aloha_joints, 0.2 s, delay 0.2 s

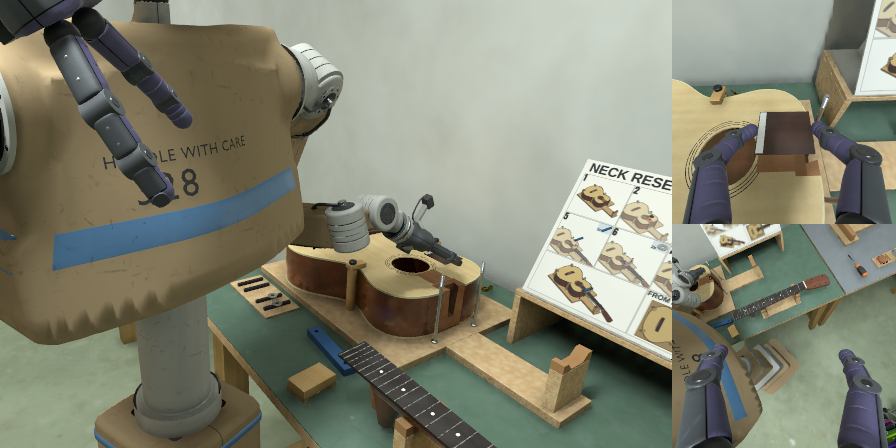R joints 125 48 -43 144 -83 46 -102, 231 -165 536, 32 46 -83, 69 -71 -13, 126, tips 0 -74 146, 0 74 147. L joints -31 -1 11 135 67 -44 78, 180 565 180, 31 78 -55, 93 -36 1, 62, tips 0 40 146, 0 -38 147. Torso joints 706. Base. Camera 528 -397 612, -51 79 -35, 83 56 4
[-0.537, -0.011, 0.193, 2.350, 1.177, -0.771, 1.357, 0.49, 0.000, 0.040, 0.146, 0.000, -0.038, 0.147, 2.182, 0.839, -0.746, 2.509, -1.457, 0.800, -1.785, 1.00, 0.000, -0.074, 0.146, 0.000, 0.074, 0.147, 0.706, 0.000, 0.000, 0.000]

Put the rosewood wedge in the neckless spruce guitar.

[-0.573, 0.000, 0.166, 2.249, 1.123, -0.705, 1.513, 0.47, 0.000, 0.040, 0.146, 0.000, -0.037, 0.147, 2.181, 0.839, -0.747, 2.509, -1.458, 0.798, -1.786, 1.00, 0.000, -0.074, 0.146, 0.000, 0.074, 0.147, 0.706, 0.000, 0.000, 0.000]
